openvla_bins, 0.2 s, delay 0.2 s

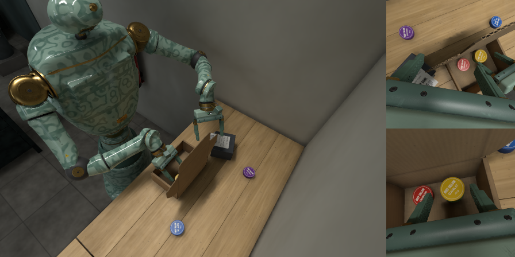R -75 201 979, 53 77 35, -57 63 -53, 74. L 73 31 931, 10 94 34, -96 18 -20, 100. Base. Camera 977, 4 -61 -79

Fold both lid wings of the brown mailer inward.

124 123 89 131 101 110 232 128 128 128 128 128 128 232 128 128 128
